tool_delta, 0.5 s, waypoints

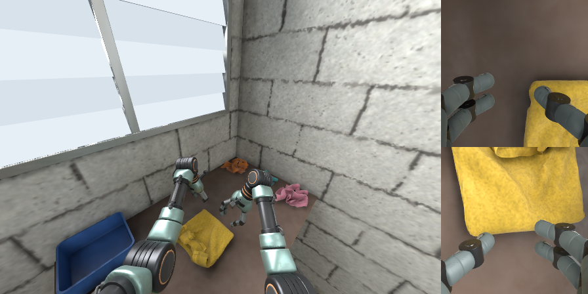R 34 575 416, -47 88 -5, -63 -30 71, 40, tips 0 -29 146, 12 28 147, -12 28 146. L -100 574 531, 15 97 19, 71 3 -71, 39, tips 0 29 145, 12 -28 146, -12 -28 147. Base. Head 0 28. Camera 668, 0 48 88, 100 0 0

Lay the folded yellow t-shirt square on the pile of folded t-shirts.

R502500500500500500501t500500500i500500500m500500500 L498500499500500500499t500500500i500500500m500500500 B498501500 E500501
